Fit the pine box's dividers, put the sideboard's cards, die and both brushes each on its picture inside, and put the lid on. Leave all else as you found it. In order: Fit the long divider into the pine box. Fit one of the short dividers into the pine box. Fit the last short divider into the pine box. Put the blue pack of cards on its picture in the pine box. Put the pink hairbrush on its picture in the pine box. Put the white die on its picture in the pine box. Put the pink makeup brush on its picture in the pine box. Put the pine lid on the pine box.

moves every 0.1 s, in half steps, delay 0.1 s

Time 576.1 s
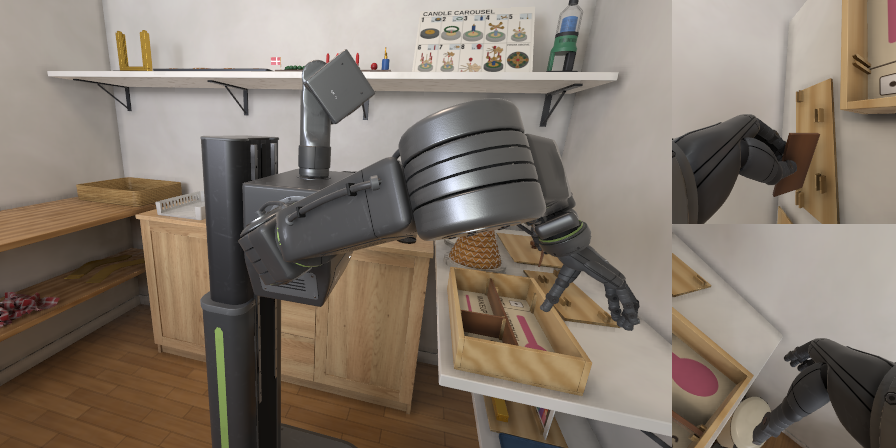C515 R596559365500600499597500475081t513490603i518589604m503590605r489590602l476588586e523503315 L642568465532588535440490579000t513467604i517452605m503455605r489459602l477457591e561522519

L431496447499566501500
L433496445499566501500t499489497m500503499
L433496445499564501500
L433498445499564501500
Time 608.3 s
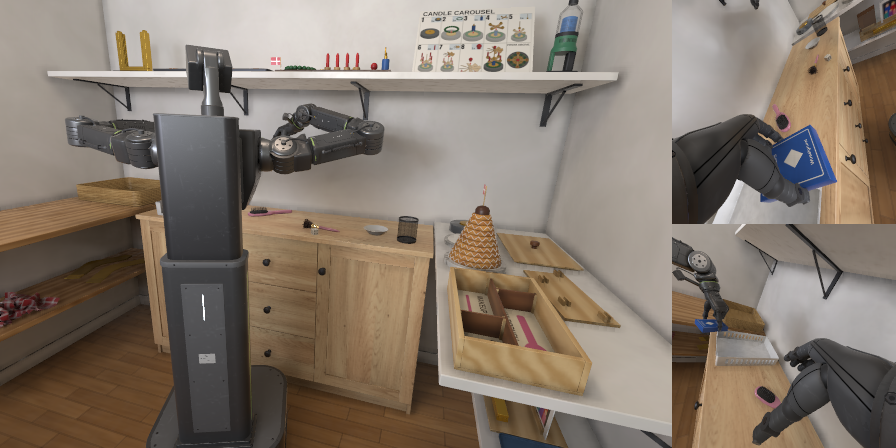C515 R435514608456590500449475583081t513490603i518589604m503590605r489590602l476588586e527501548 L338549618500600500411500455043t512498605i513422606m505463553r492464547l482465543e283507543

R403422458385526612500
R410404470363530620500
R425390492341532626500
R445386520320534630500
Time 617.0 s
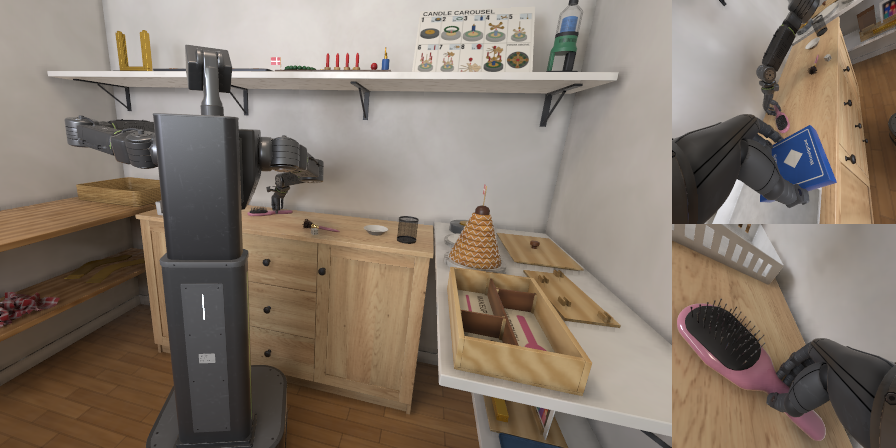C515 R423601674500600500454500589018t514522605i518553606m503553605r489552602l477549592e475537593 L338549618501600500411500455043t512498605i513422606m505463553r492464547l482465543e283507543

R501440496
R506416489500498500500
R517406469500488503500
R532408447499476501500e578454483
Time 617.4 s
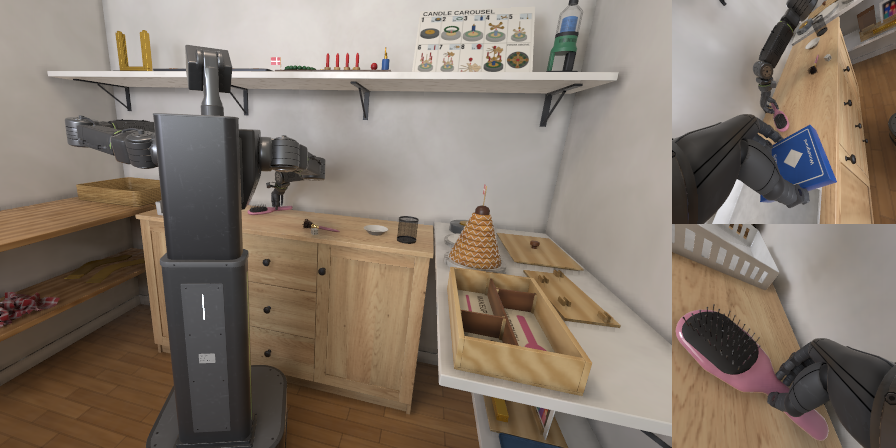C515 R423594674500600500454500589016t513524604i518552605m503553604r489552602l477549592e477534594 L338549618501600500411500455043t512498605i513422606m505463553r492464547l482465543e283507543

R548420417499460501500
R559428395499450501500 L503498497
R568436381499444501500
R571438375499440501500
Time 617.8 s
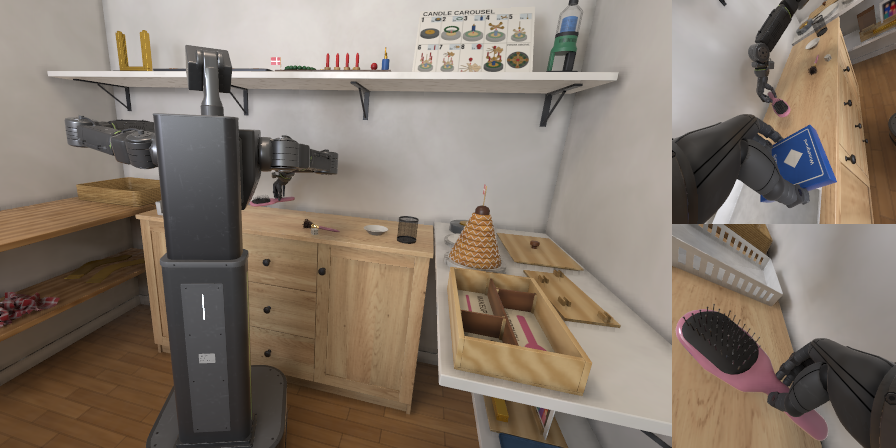C515 R429581664500600500440500580016t513524604i518552605m503553604r489552602l477549592e492528589 L338549618501600500411500455043t512498605i513422606m505463553r492464547l482465543e283507543

R570438374499440501500
R568438375499440501500
R564442382499442501500t499518494m500495499l500499500e577474430
R559448395497448500500e565478434
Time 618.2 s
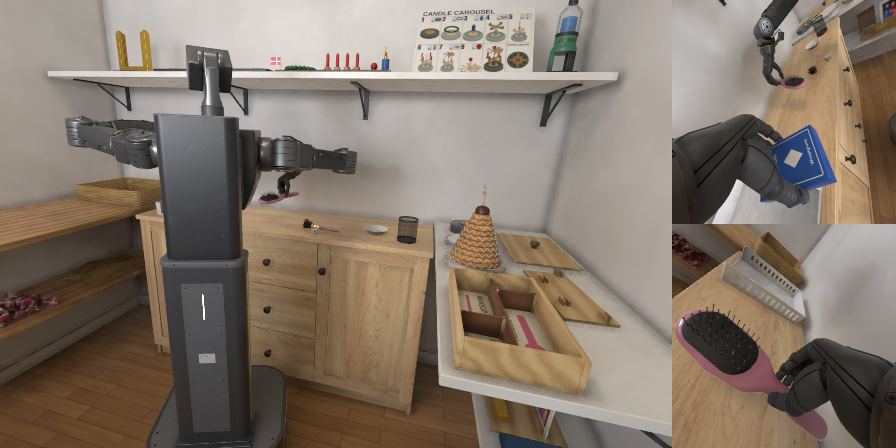C515 R439572645500600500419500558016t513524604i518552605m503553604r489552602l477549592e509525578 L338549618501600500411500455043t512498605i513422606m505463553r492464547l482465543e283507543

R548458414497458500500
R535470435497470500500
R520482461499480501500
hold
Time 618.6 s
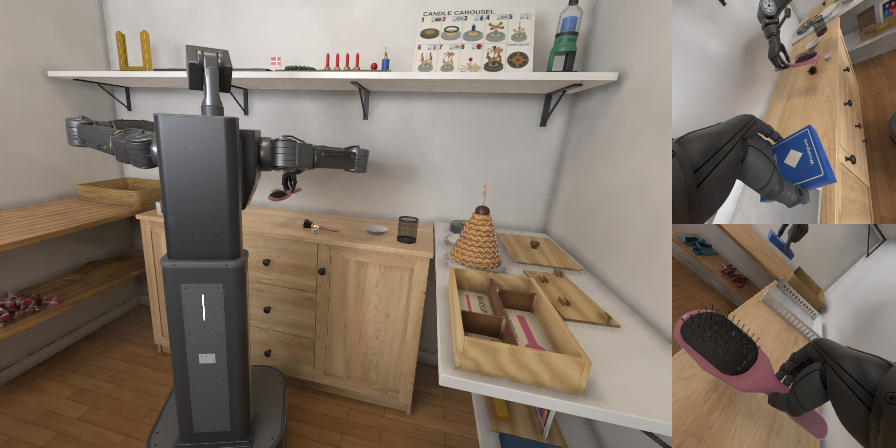C515 R447565631500600500407500537016t513523604i518552605m503552605r489552602l477548592e518522568 L339549618501600500411500455043t512498605i513422606m505463553r492464547l482465543e283507543

hold
R501498496
hold
hold
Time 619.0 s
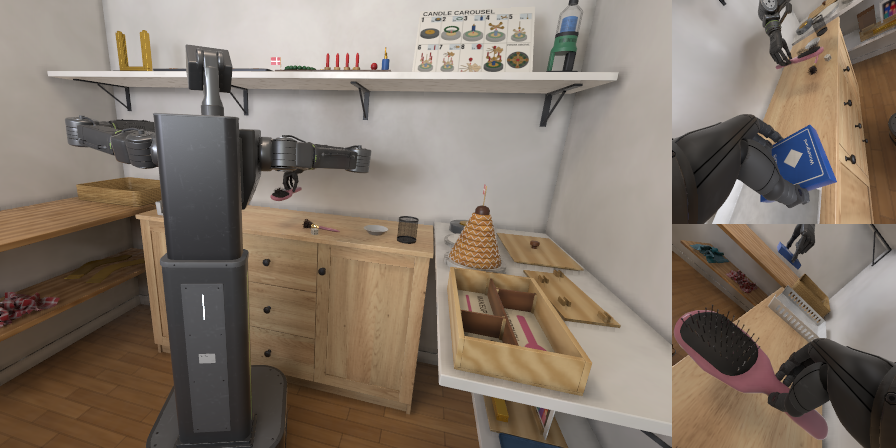C515 R448564629499600500405500532016t513523604i518552605m503552605r489552602l477548592e519522567 L339549618500600500411500455043t512498605i513422606m505463553r492464547l482465543e283507543

R500494497 L500494497
R500480497e497482503 L500480497e500484503
R500462497e497462503 L500462497e500466503
R500444497e497442503 L500444497e500446503
R500432497e497434503 L500432497e501436501
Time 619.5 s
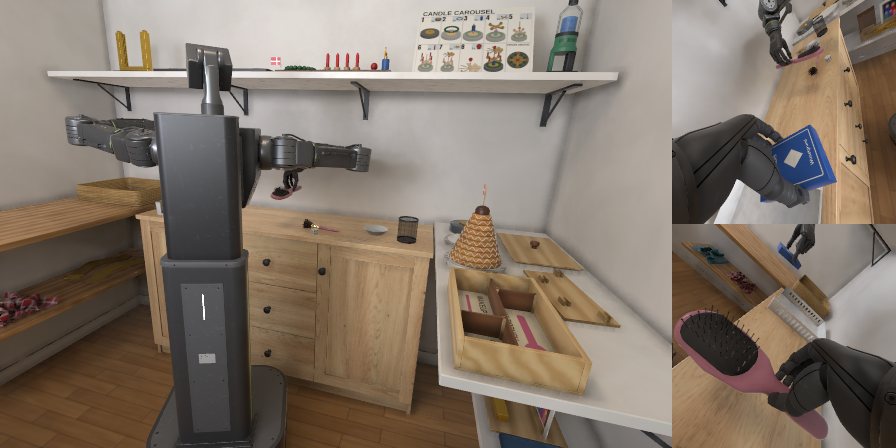C515 R448561629499600500405500532016t513523604i518552605m503552605r489552602l477548592e519520567 L339547618501600500411500455043t512498605i513422606m505463553r492464547l482465543e283505543

R500426497e499434504 L500426497t502487501e501432501
R501428499e497438503 L501428499e503438503
R501440499e497446503 L501440499e501444504
R501460499e497454503 L501458499e500454503
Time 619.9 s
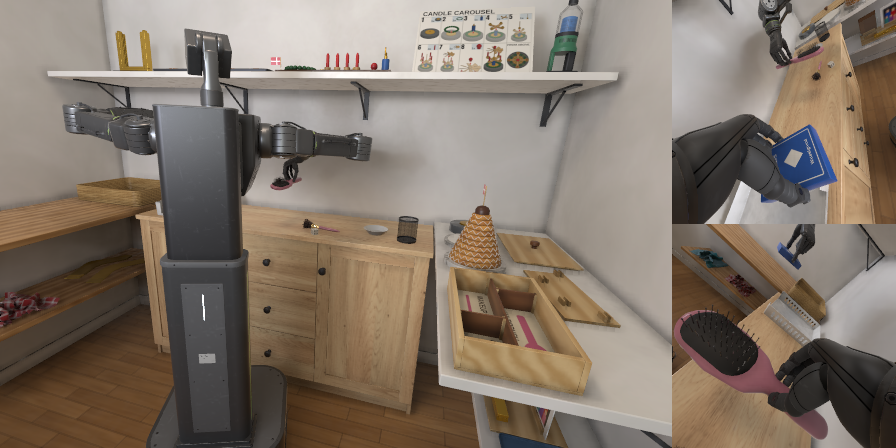C515 R448551628499600500405500532016t513523604i518552605m503552605r489552602l477548592e519510567 L338536618501600500411500455043t513498605i513422606m505463553r492464547l482465543e283495543

L500478497
Lt499487500i500514501
R500496497
hold
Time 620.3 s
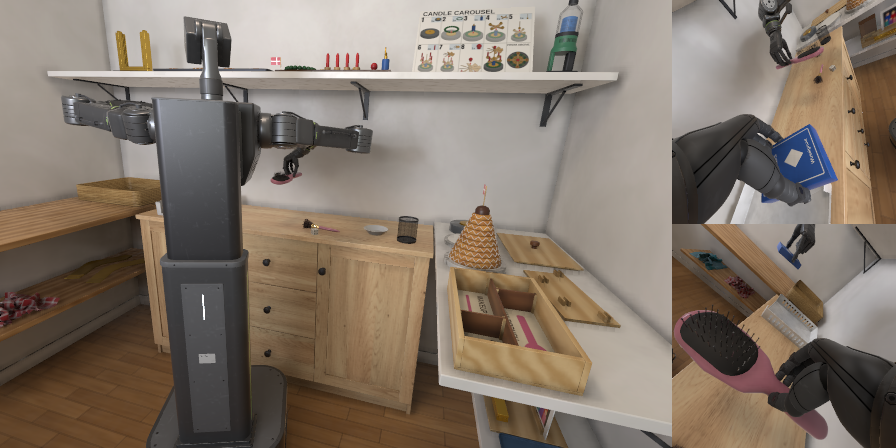C515 R448546628499600500405500532016t513523604i518552605m503552605r489552602l477548592e519504566 L339532618501600500411500455043t514498605i513422606m505463553r492464547l482465543e283489543

hold
B499499500
B496498497
B489496494
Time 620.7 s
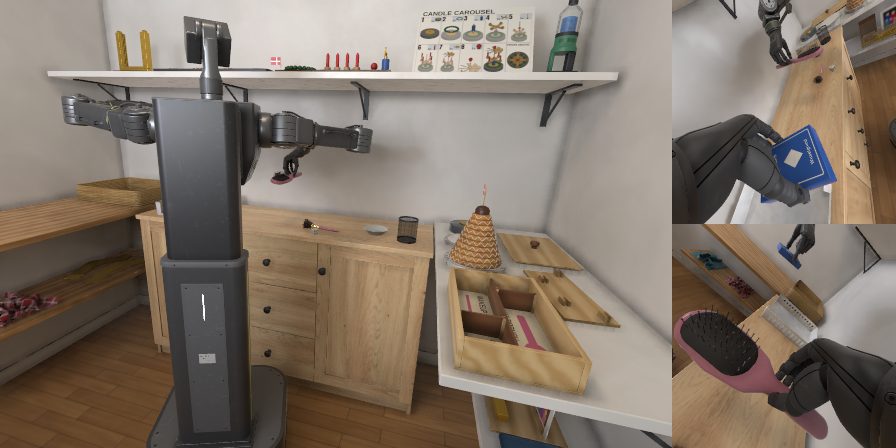C515 R448546628499600500405500532016t513523604i518552605m503552605r489552602l477548592e519504566 L339532618501600500411500455043t513498605i512422606m505463553r492464547l482465543e283489543

B481492489
B473489485
B467486480
Rm501495498 B460484476
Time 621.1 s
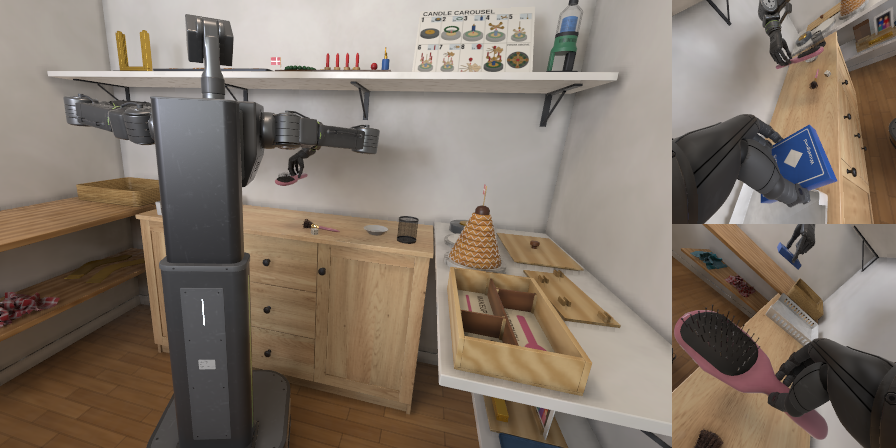C515 R457546619500600500407500536016t513523604i518552605m503552605r489552602l477548592e525504556 L347532612501600499409500458043t513498605i512422606m505463553r492464547l482465543e288489540

B454481473
B448479470
B443478467
B439476464
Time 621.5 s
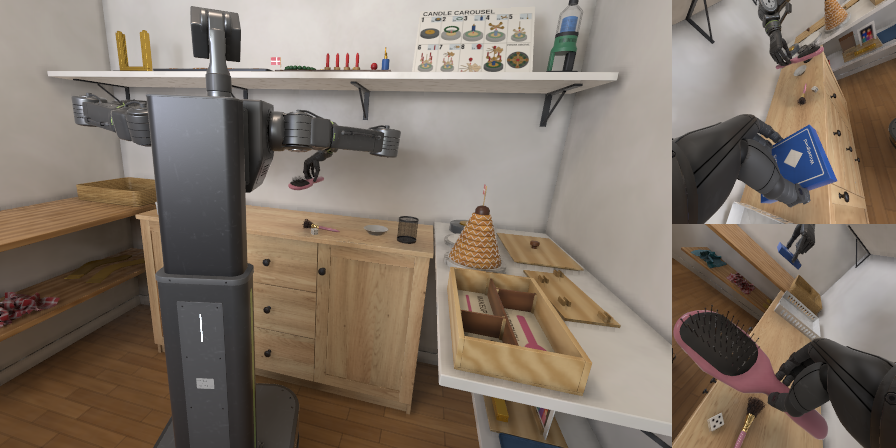C515 R476546595499600500410500543016t513523604i518552605m504552605r489552602l477548592e538504529 L366532597501600499406500466043t513498605i512422606m505463553r492464547l482465543e300489531

B436475463
B433474461
B431474460
B430473459
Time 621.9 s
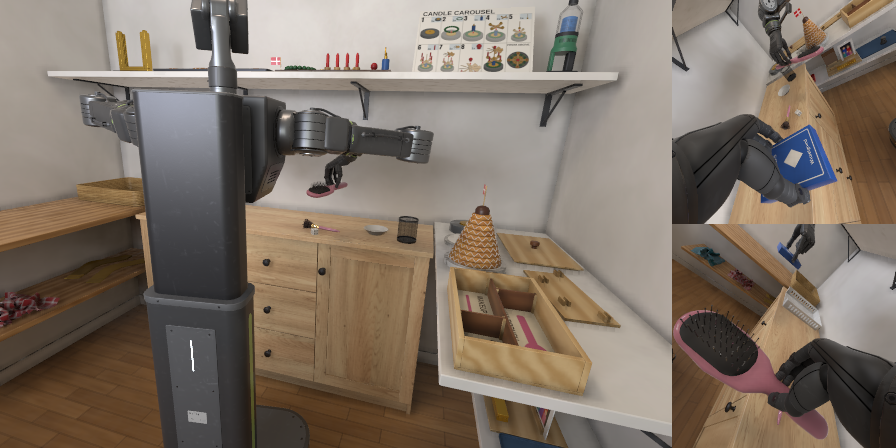C515 R499546561499600500415500553016t513523604i518552605m504552605r489552602l477548592e553504490 L390532575500600499403500476043t513498605i512422606m505463553r492464547l482465543e317489517

Lt499487500i502514501 B430473460
B431473460
B433474461
B436475462
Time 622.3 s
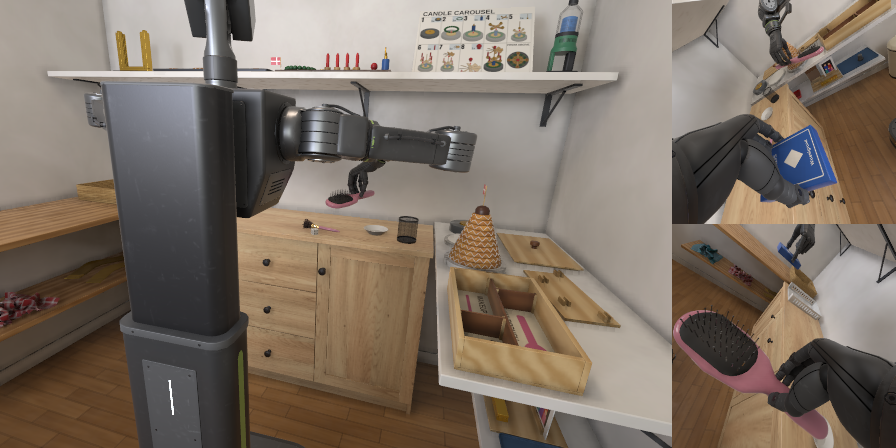C515 R519546521499600500422499562016t513523605i518552605m504552605r489552602l477548592e564504445 L413531548500600500401500488044t512498605i514422607m505463553r492464547l482465543e333489499

B439476464
B443478467
B448479470
B454481473
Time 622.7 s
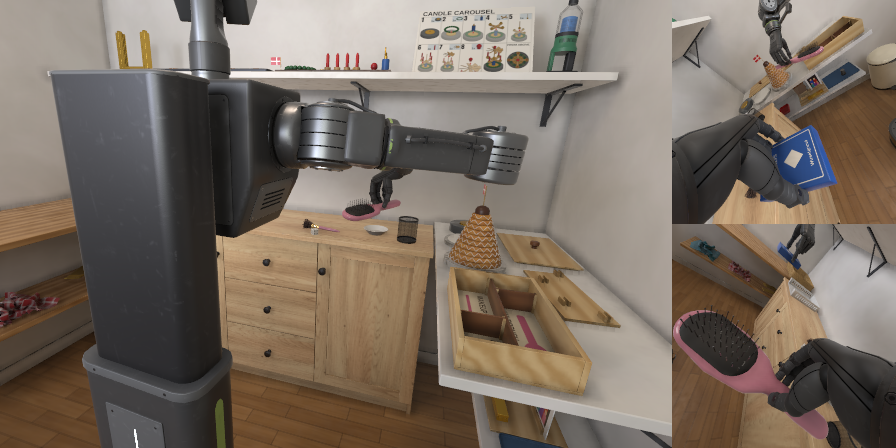C515 R533546486499600500428499570016t513523605i518552605m504552605r489552602l477548592e570504404 L429531523500600499400500498044t512498605i514422607m505463553r492464547l482465543e346489482

B460484476
Lt501486500i499513500 B466487480
Rm500494497r501497499 B474489485
B481492489
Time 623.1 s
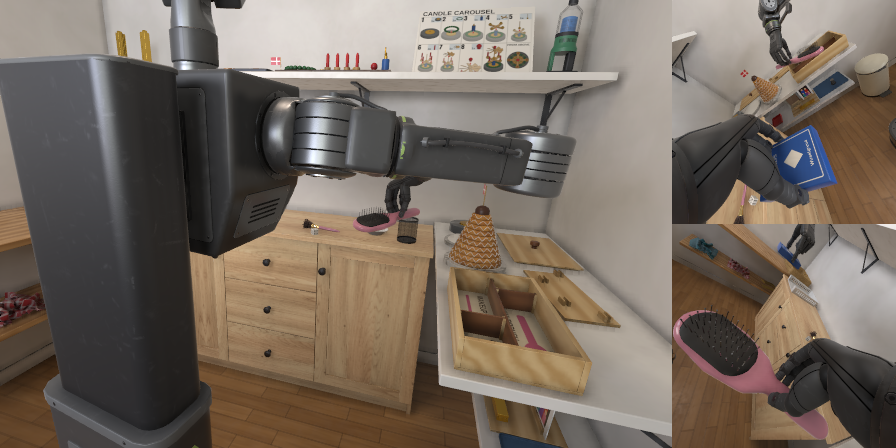C515 R540546462499600500433499574016t513523605i518552605m504552605r489552602l477548592e571504376 L439531506500600500400500504043t512498605i513422606m505463553r492464547l482465543e353489470

B489495494
B496497497
B499492497
B499481493
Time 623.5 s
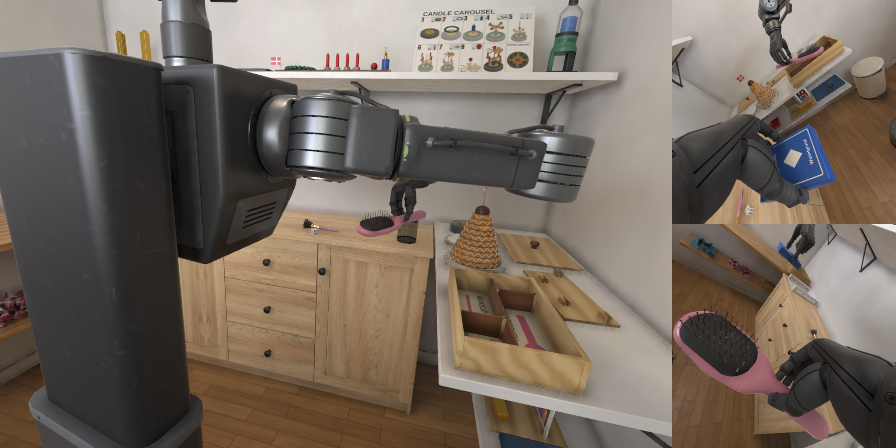C515 R541546456499600500434499576016t513523605i518551605m504552604r490552602l477548592e571504367 L441531502500600499400500506043t512498605i512422606m505463553r492464547l482465543e356489466

B499468488
B498457484
B497447481
Rt500519494r500498500 B496440479
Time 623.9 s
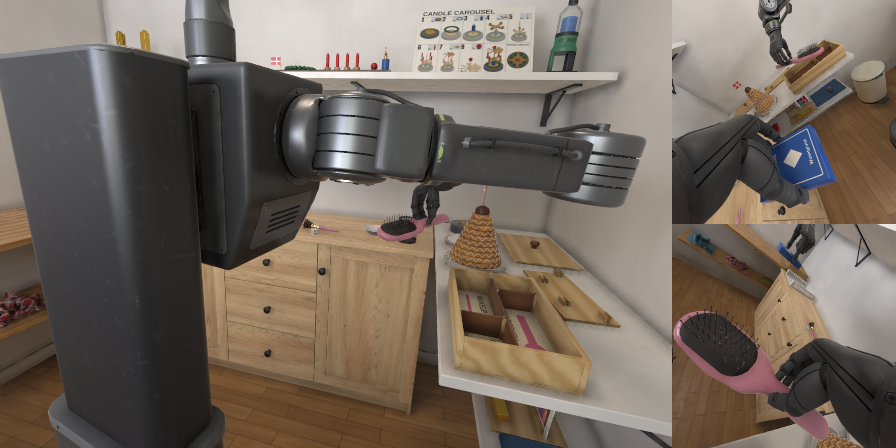C515 R553546448500600500437500577016t513523605i518551605m504552604r490552602l477548592e582504357 L455532497501600499400501509043t512498605i512422606m505463553r492464547l482465543e369489463

B496436477
B496436476
B496437476
B496440477
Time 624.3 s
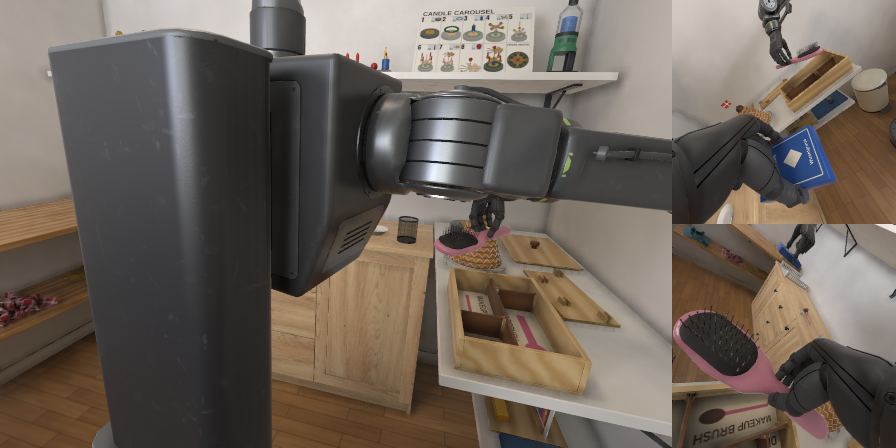C515 R582546428499600500442500581016t513523605i518551605m504552604r490552602l477548592e603504336 L487532483500600499401500515043t512498605i512422606m505463553r492464547l482465543e398489455

B496445480
B497454483
B498464487
B499476491
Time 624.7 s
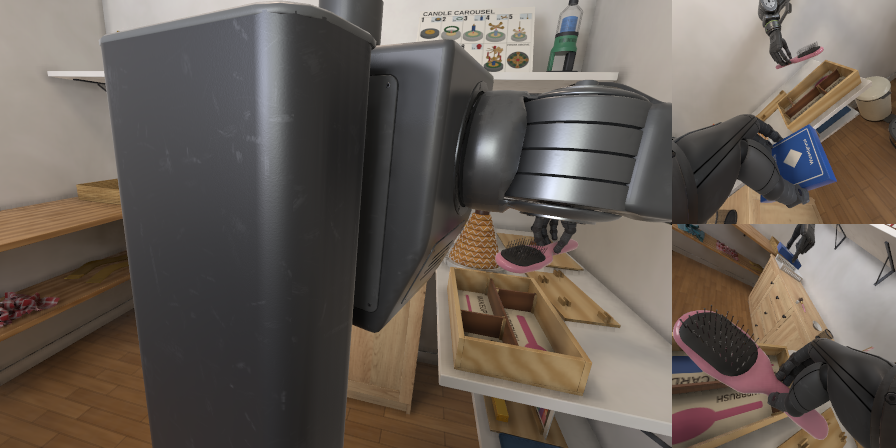C515 R606546408499600500447499585016t513523605i518551605m504552604r490552602l477548592e622504315 L514531468500600500402500521043t512498605i512422606m505463553r492464547l482465543e423489446

R490496504499500499500 B500489496
hold
hold
hold
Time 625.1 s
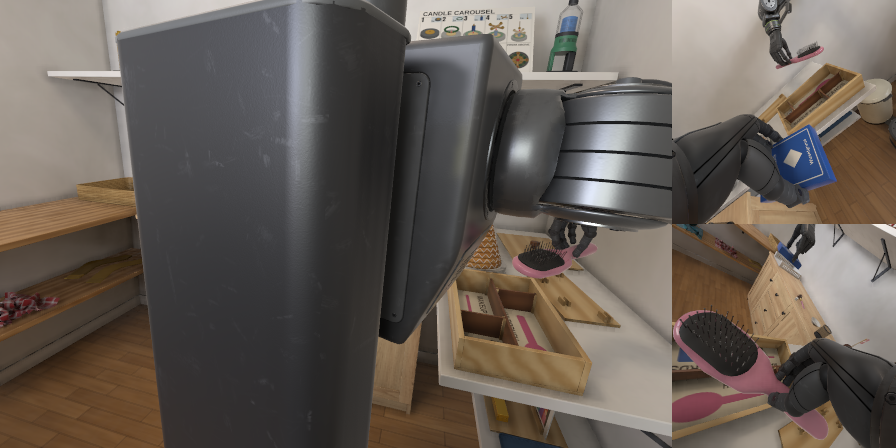C515 R612546403499600500448500586016t513523605i518551605m504552604r490552602l477548592e626504310 L521532465500600499403500523043t512498605i512422606m505463553r492464547l482465543e430489444

hold
hold
hold
hold
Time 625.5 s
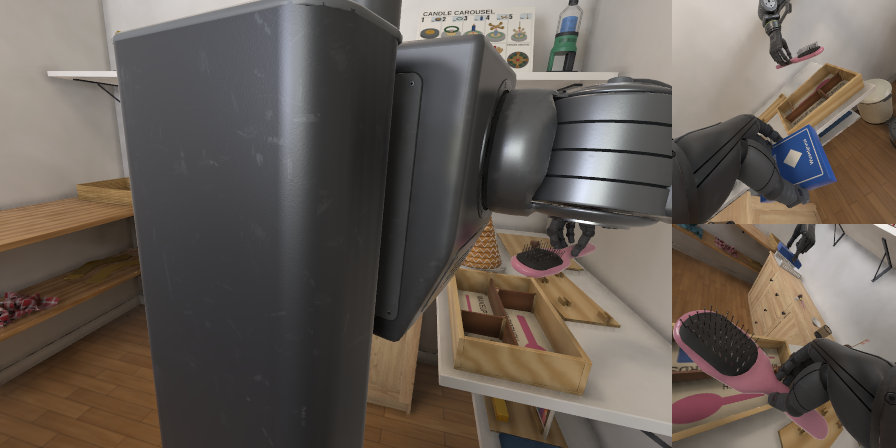C515 R612546403500600500448500586016t513523605i518551605m504552604r490552602l477548592e626504310 L521532465500600499403500523043t512498605i512422606m505463553r492464547l482465543e430489444

R497498500
hold
hold
hold
R503494494500506500500 L509504486500498500500
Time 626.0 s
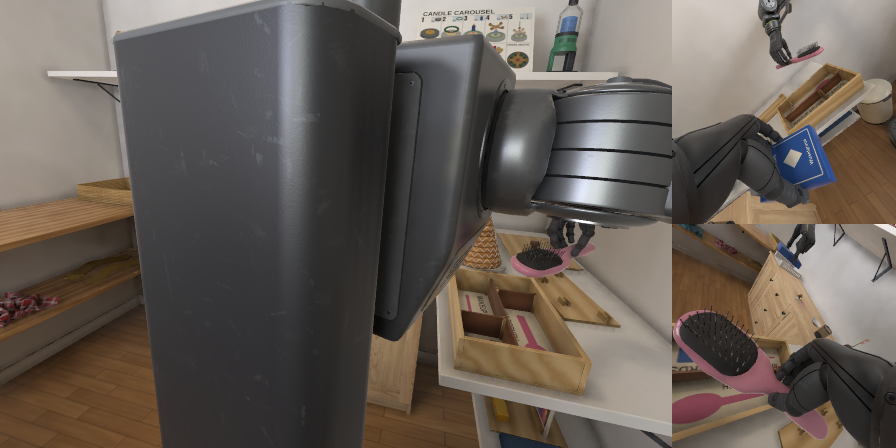C515 R612546403500600500448500586016t513523605i518551605m504552604r490552602l477548592e626504310 L521532465500600499403500523043t512498605i512422606m505463553r492464547l482465543e430489444

R507488493500512500500 L519512473500496500500
R513478487500522500500 L535526450500490500500
R520470483500532500500 L552536427500486500500
R527462479500542500500t501519494i500490497m500495498r500497499 L568548406500482500500
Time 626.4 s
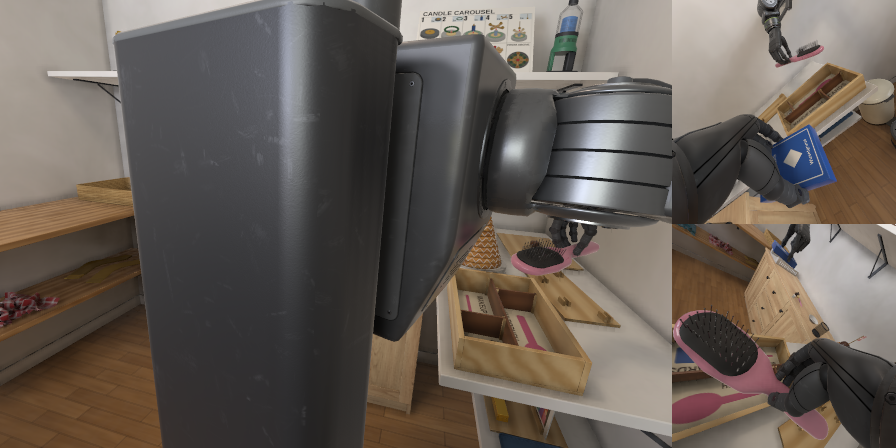C515 R613545402500600500453500588016t513523605i518551605m504552604r490552602l477548592e626503309 L523533462500600499402500521043t512498605i512422606m505463553r492464547l482465543e431489444

R533456476500550500500 L579554392501480499500e553492521
R536452474500556500500 L586560385501480499500e575488525
R536450474500556500500 L588560381500478497500e592484525
R534454475500554500500 L588562381500478497500e609494526
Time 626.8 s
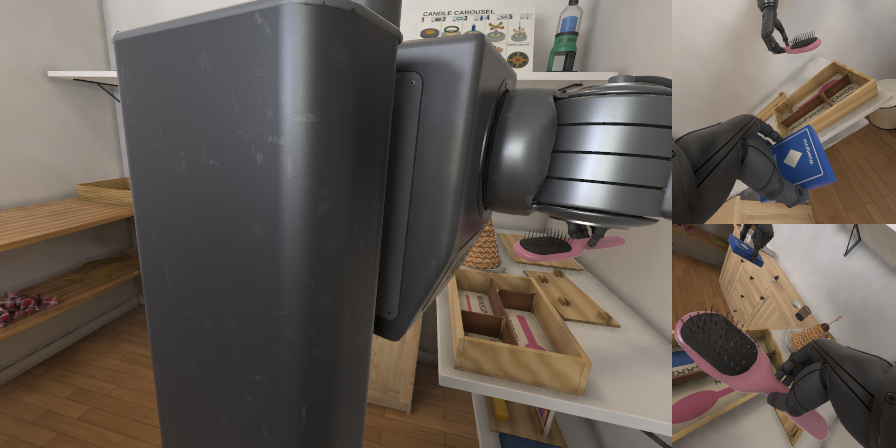C515 R618539399500600500475500597016t513523605i518551606m503552604r489552602l477548592e626500303 L534542448499600500401499510043t512498605i512422606m505463553r492464547l482465543e438489447

R531458478500548500500 L587562380499478499500
R523464483500538500500 L588562381499478499500
R516474487500528500500 L589562380500478497500
R507484493 L589562380500478497500
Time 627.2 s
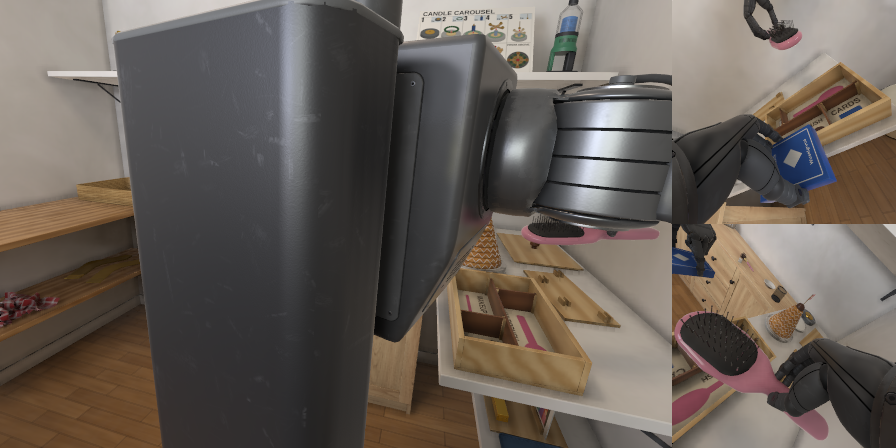C515 R623532396500600500502500600016t513523605i518551606m503552604r489552602l477548592e625498298 L548552429499600500400499499043t512498605i512422606m505463553r492464547l482465543e455489450

L591562381500476497500
L591560381500476497500e659566474
L589560382500476497500
L582558389500478497500
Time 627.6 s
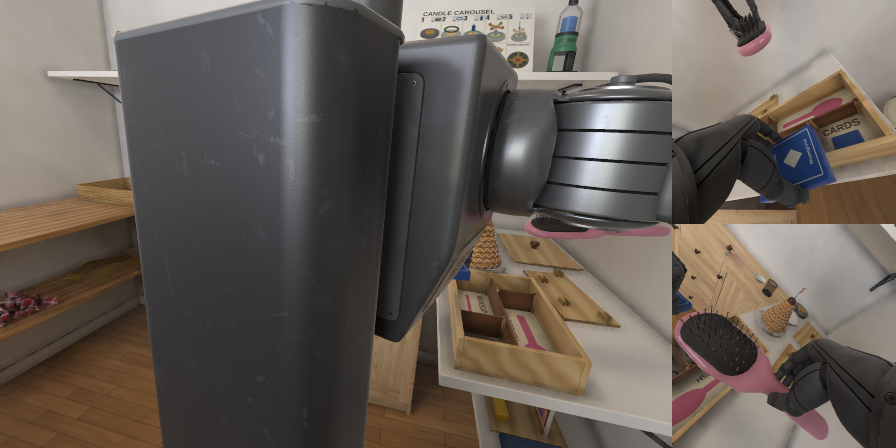C515 R624530395500600500509500600016t513523605i518551606m503552604r489551602l477548592e625498298 L560560413499600500401499489043t512498605i512422606m505463553r492464547l482465543e478498450

L571556403500482497500
L549552430501486499500
L529546458
L512532480
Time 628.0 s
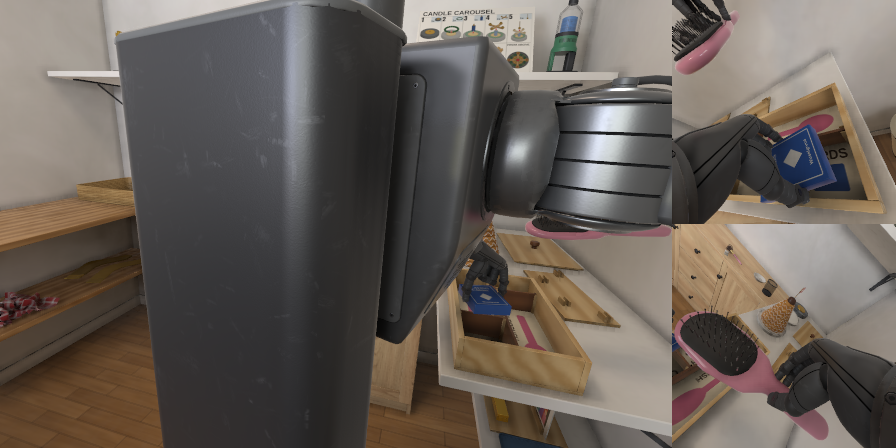C515 R624530395500600500509500600016t513523605i518551606m503552604r489552602l477548592e625498298 L573570397499600499402499478043t512498605i512422606m505463553r492464547l482465543e498508442

hold
hold
hold
hold
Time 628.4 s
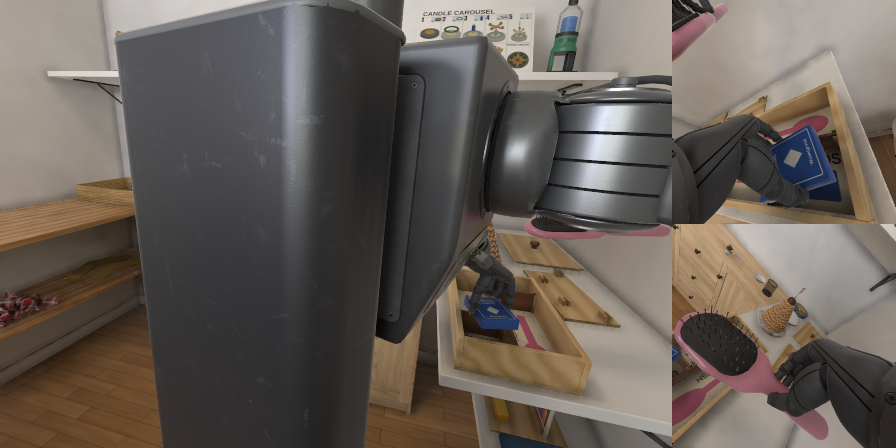C515 R624530395500600500509500600016t513523605i518551606m503552604r489551602l477548592e625498298 L575575393500600500403499475043t512498605i512422606m505463553r492464547l482465543e501512440

hold
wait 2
R493496501 L496498501
hold
hold
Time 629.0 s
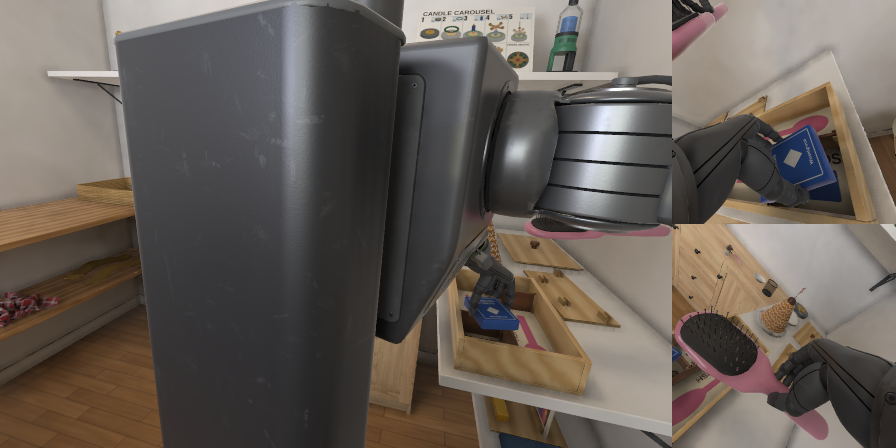C515 R624530395500600500509500600016t513523605i518551606m503552604r489551602l477548592e625498298 L575575393500600500403500475043t512498605i512422606m505463553r492464547l482465543e501512440

R497498500
hold
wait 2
L497512500504500501500
L496526501506500503500e511506492
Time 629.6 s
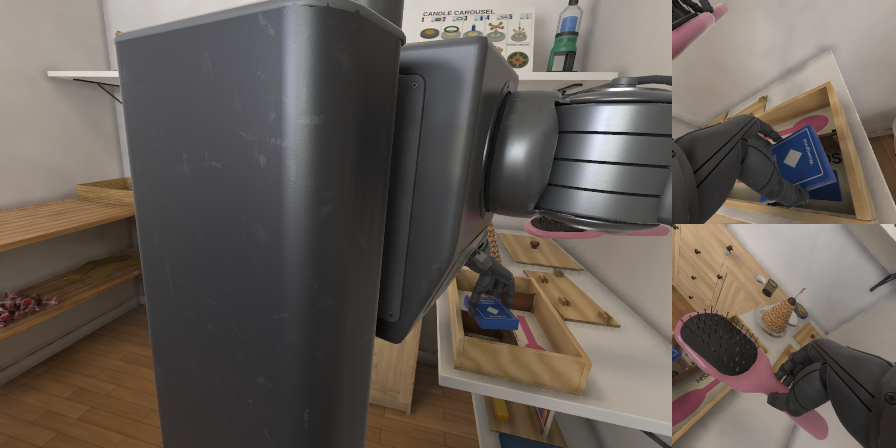C515 R624530395500600500509500600016t513523605i518551606m503552604r489551602l477548592e625498298 L575575393500600500403500475043t512498605i512422606m505463553r492464547l482465543e501512440

L496542501506500503500
L497552500
L496558499
L497560500
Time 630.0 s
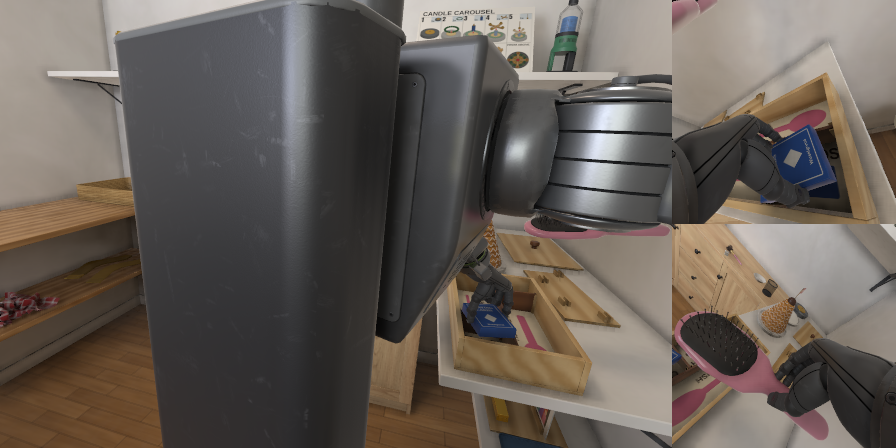C515 R624530395500600500509500600016t513523605i518551606m503552604r489551602l477548592e625498298 L575580394498600502403499475043t512498605i512422606m505463553r492464547l482465543e502514439

L496558499
L497554500
L497546500t500487500i502514501e503526489
L496538499t500490500i501511501
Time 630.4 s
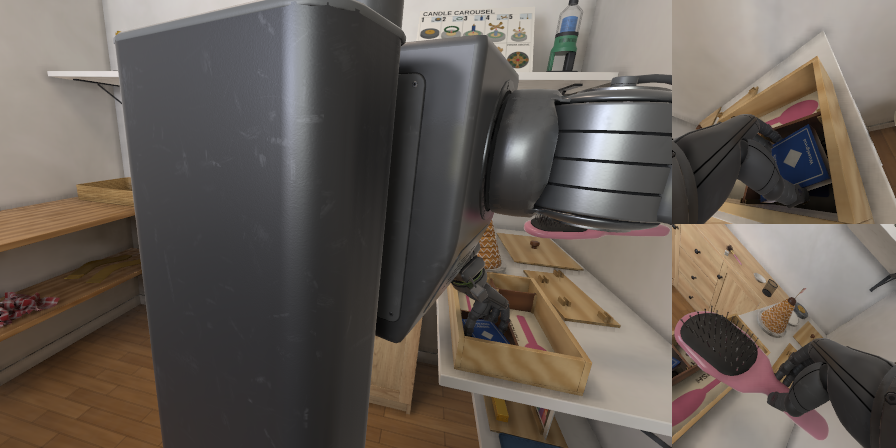C515 R624530395500600500509500600016t513523605i518551606m503552604r489551602l477548592e625498298 L575590394498600503403499475043t512498605i512422606m505463553r492464547l482465543e502520437

Lt500497500i500504500
Lt500501500i499499500
L497502500500492500500i499498500
L497500500500482500500t500501500
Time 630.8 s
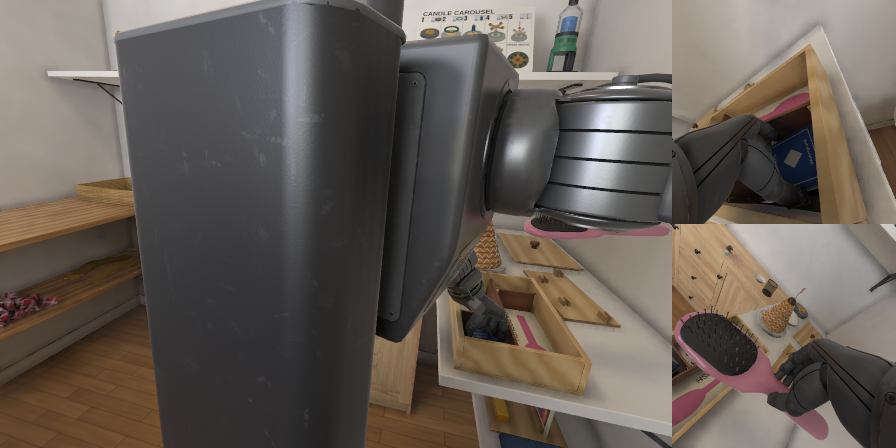C515 R624530395500600500509500600016t513523605i518551606m503552604r489551602l477548592e625498298 L575594394498600503403499475045t512499605i513421606m505463553r492464547l482465543e502523436

L499498499500472500500t500502500i500498500
L497498497501466499500t500507500i500495499m500500501r500500501l500501501
L497498497501466499500t500509499i500494498m500501505r500501504
L497498497501468499500t501507499i501495499m500500505r500501503l500502504
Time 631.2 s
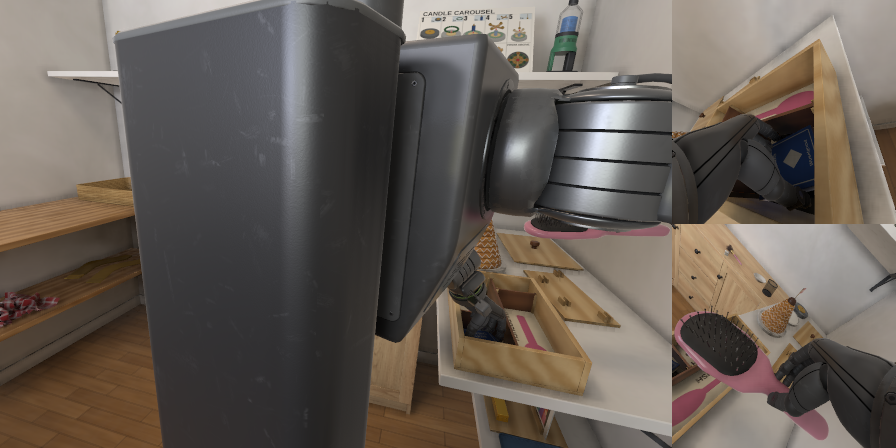C515 R624530395500600500509500600016t513523605i518551606m503552604r489552602l477548592e625498298 L575595394498600502407499464051t512503605i512417606m505463553r492464547l482465543e503525435

L497498497500478500500i501496499m500500505r500501505
Lm500500505r500501504l501502503
Lt500501500r500501504l501501502
Lm500500503
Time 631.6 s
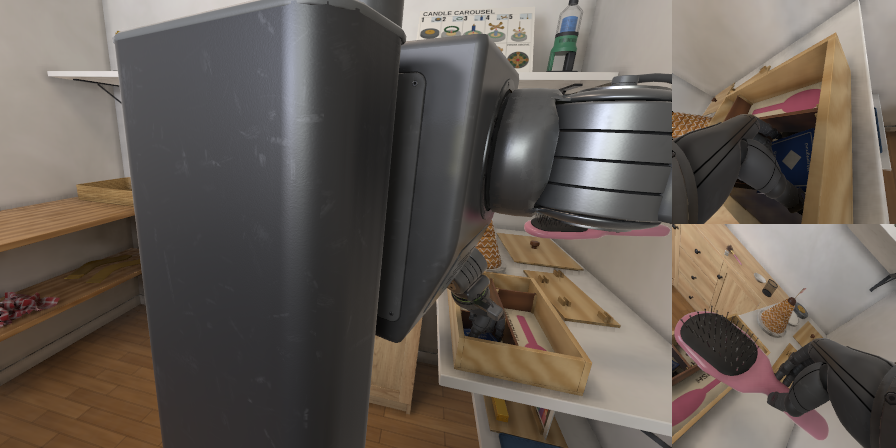C515 R624530395500600500509500600016t513523605i518551606m503552604r489551602l477548592e625498298 L575595393497600502413499451060t513510604i513411604m505463559r492466553l482467547e504527433

Ll500500501
Ll500500501
L497494500e506492500
L497480500e504484504
L497460500l500499501e506474509
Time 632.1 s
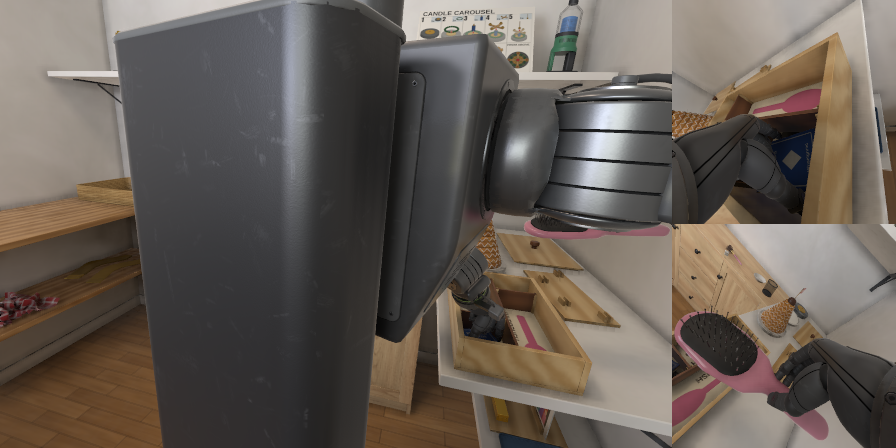C515 R624530395500600500509500600016t513523605i518551606m503552604r489551602l477548592e625498298 L575594393497600502413499451061t513510603i513411604m505463562r492466555l482468549e504527433

L497428500e507452516
R494498500t499519494i499489496r501497499 L497400500e515414521
R493504501500494500500 L491382508e518374524
R490512504500486500500 L481380518500498500500e512342524
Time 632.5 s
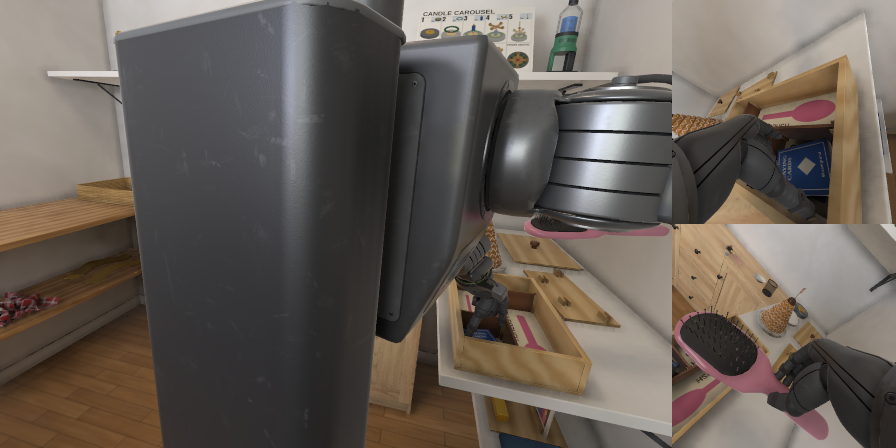C515 R624530395500600500509500600016t513523605i518551606m503552604r490551602l477548592e625498298 L575583393498600502413499451061t513510603i513411604m505463562r492466555l482467550e505521435

R484526510500474500500e503506511 L458390549500492500500e480338531
R479538515500462500500 L432404580500488500500e436364543
R474548519501450499500 L414414606500484500500e392406555
R470558524501442499500 L401424619500482500500e363434557
